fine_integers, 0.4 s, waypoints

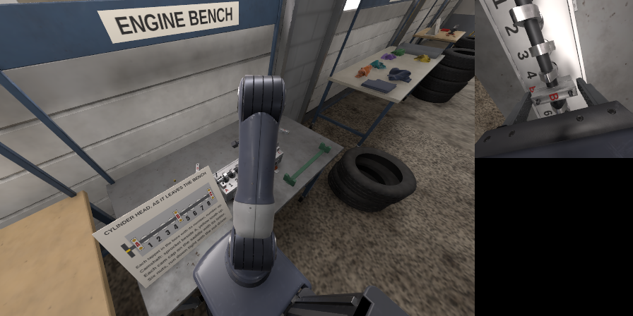R 390 -313 145, 0 0 -100, 100 -1 0, 85. Base. Head -40 48. Camera 1 101 778, 51 -43 -74, -65 -76 0
38956,-31271,14505,-22309,-22092,72,8489,0,0,0,-7040,8369

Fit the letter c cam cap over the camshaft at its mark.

39044,-31306,16813,-22310,-22104,49,8815,6,10,0,-7013,8373
